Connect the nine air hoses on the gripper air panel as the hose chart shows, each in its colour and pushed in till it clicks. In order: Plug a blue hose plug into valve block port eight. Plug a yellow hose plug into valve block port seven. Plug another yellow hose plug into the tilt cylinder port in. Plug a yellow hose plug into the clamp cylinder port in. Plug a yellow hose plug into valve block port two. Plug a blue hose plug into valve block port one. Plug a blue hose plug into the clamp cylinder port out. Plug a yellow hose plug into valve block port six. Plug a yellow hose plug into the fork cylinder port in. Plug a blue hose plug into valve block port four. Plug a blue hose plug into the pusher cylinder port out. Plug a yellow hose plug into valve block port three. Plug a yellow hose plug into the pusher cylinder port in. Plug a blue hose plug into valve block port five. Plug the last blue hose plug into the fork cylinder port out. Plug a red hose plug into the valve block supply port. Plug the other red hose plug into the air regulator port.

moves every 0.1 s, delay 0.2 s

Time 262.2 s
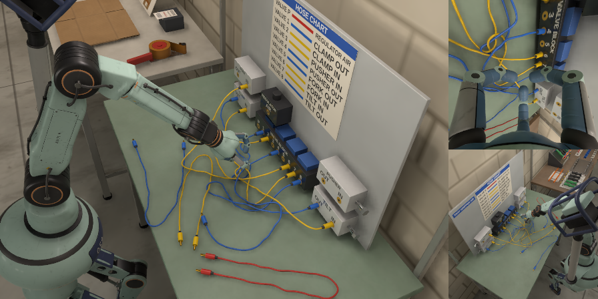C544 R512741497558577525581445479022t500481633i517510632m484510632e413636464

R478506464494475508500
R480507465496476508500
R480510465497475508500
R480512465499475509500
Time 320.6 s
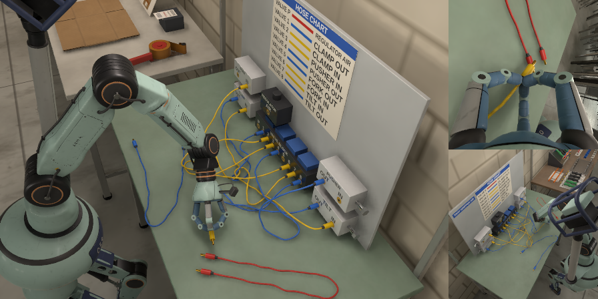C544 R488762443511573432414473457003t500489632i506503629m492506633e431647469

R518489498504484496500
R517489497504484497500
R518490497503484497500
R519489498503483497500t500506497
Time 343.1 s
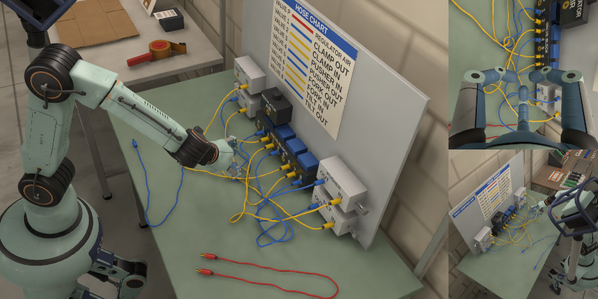C544 R503724479541572555590461484022t500481632i516509633m484510632e403632456

R454514534498481502500
R454515534498481502500
R455516533498481502500
R457516533498482502500
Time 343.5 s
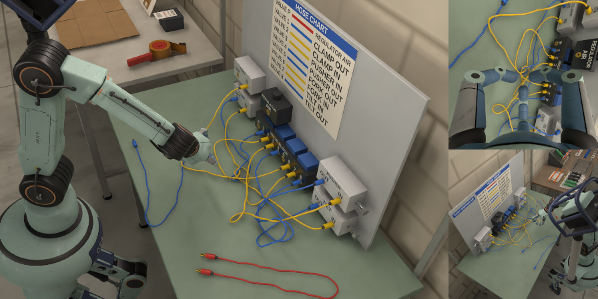C544 R480730495522575562591462514022t500481632i516509633m484510632e397630458

R456517534498482502500
R456518533498482502500
R457518532498483502500
R459519532498484501500
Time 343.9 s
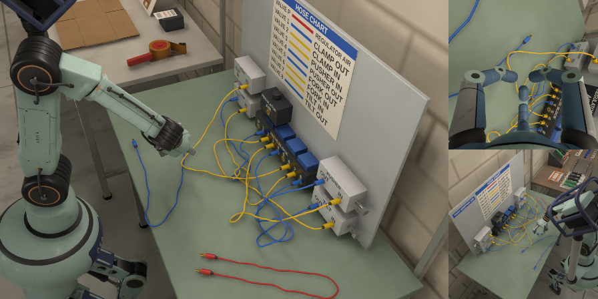C544 R460737509504578563585465538022t500481632i516509633m484510632e395630459

R460520533498484501500
R461521532498485501500
R461524532499486501500
R462525532499487501500
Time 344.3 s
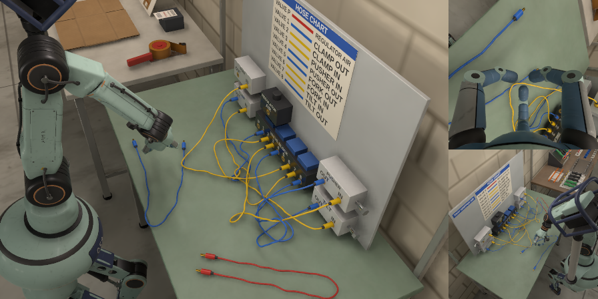C544 R444745521490580560576467557022t500481632i516509633m484510632e397630461

R464527531499489501500
R469527527499492501500
R476525522500495501500
R484521516
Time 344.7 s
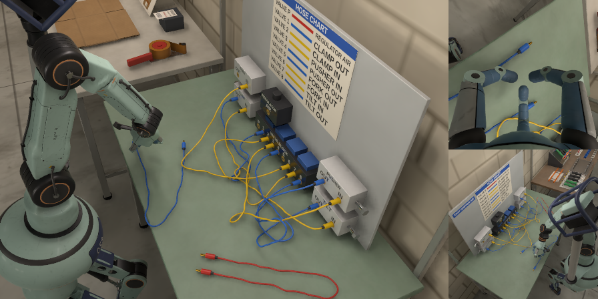C544 R425756537476581554562470573022t500481632i516509633m484510632e405633470

R490517510500499500500
R495512506
R498508503
hold
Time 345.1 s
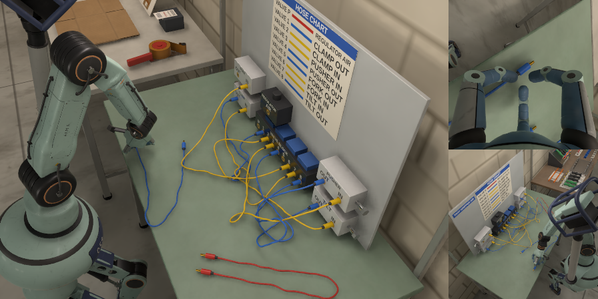C544 R417766544473581552558471576022t500481632i516509633m484510632e411637479

hold
hold
R500501501
R500503503
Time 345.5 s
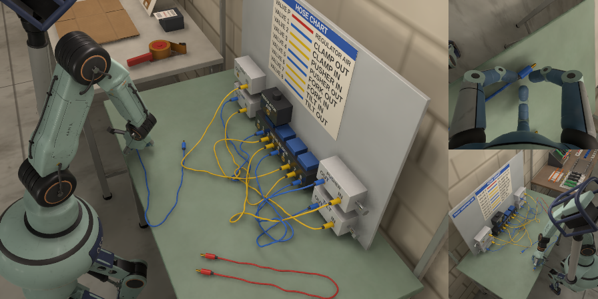C544 R416768544473581552558471576022t500481632i516509633m484510632e412638481

R500504504
R499504504
R499505502
R500505501
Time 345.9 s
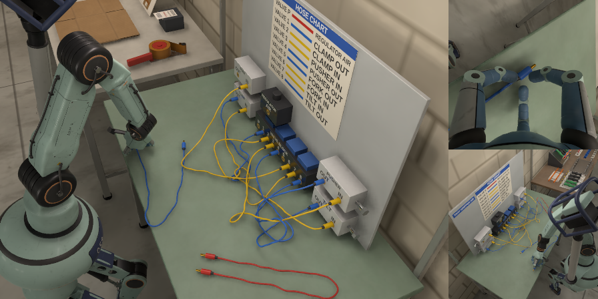C544 R416769546473581552558471576022t500481632i516509633m484510632e413639482

R500505500
R500506500
R500506500
R500506500
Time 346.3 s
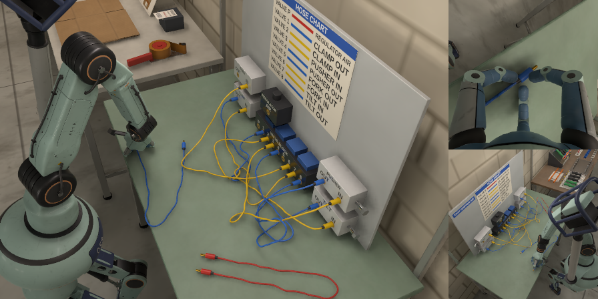C544 R416771546473581552558471576022t500481632i516509633m484510632e415640484

R500500500
Rm499499501
hold
hold
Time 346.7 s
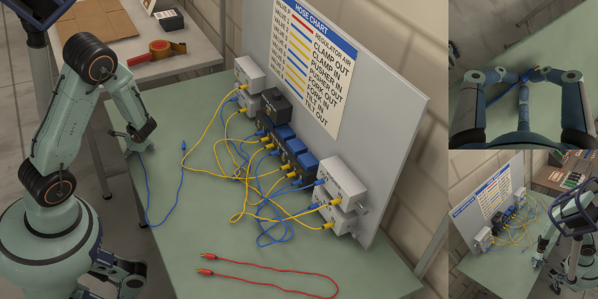C544 R416772546473581552558471576021t500482632i516509633m484510632e415641484

hold
Rt500499501m499499500
Rt500503501i497498500m503497500
R500501500t500505500i496498500m504497500
R500502500i496498500
R500502500t500505500i495498500m505497500
Rt500504500i499500500m504497500
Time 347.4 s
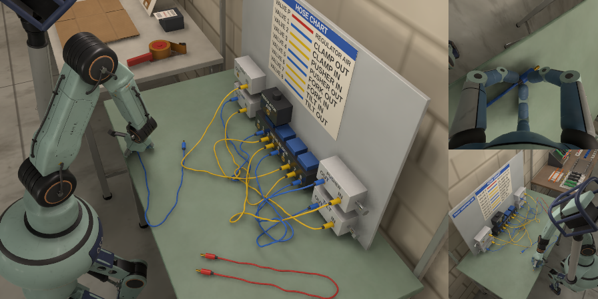C544 R416772546473581552558471576016t500485633i514508633m487508633e415641484

R500502500t500504500m505497500
Rt500501498i497497498m503498497
Rt500502497i494495496m505497495
hold
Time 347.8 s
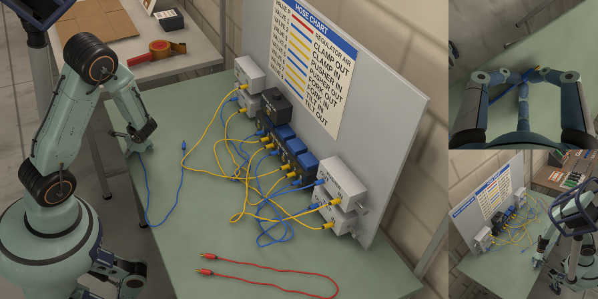C544 R416772546473581552558470576012t500488633i514509633m489507634e416641484

Ri495497498
hold
hold
Ri498500500m505496496
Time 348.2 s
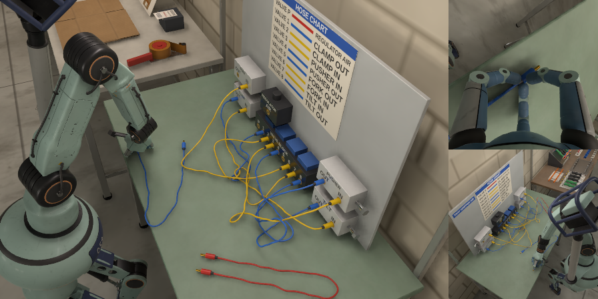C544 R416772546473581552558470576011t500487632i513507631m489507633e416641485

hold
hold
Ri498500501
hold
